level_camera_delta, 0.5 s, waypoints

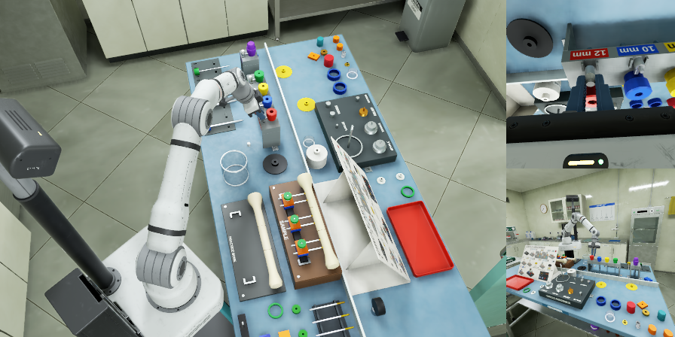R -36 1311 1144, 40 91 9, -21 0 98, 12. Base. Camera 1466, -4 82 56, 100 5 0

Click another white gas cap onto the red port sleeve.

R500507500500500500515 B500500500
